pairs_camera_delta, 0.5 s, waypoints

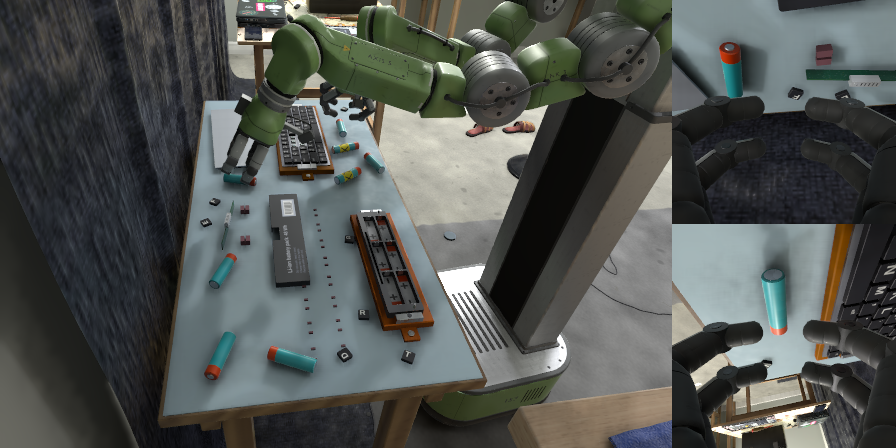R 15 -272 1080, -26 42 87, -96 -11 -24, 28, tips 18 -22 131, 18 21 131, -18 21 131, -18 -22 131. L -182 -102 815, -52 67 53, 1 63 -78, 28, tips 18 22 131, 18 -22 131, -18 -22 131, -18 22 131. Base. Camera 522, 7 -77 -63

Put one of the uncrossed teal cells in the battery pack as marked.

R: position x=+0 y=+0 z=+0 thumb thumb_x=+0 thumb_y=+0 thumb_z=+0 index index_x=+0 index_y=+0 index_z=+0 middle middle_x=+0 middle_y=+0 middle_z=+0 ring ring_x=+0 ring_y=+0 ring_z=+0 | L: position x=-12 y=-14 z=+59 rotation rx=-0.1 ry=+6.4 rz=+5.7 grip=-1 thumb thumb_x=+0 thumb_y=+1 thumb_z=+0 index index_x=+0 index_y=+0 index_z=+0 middle middle_x=+0 middle_y=+0 middle_z=+0 ring ring_x=+0 ring_y=+0 ring_z=+0
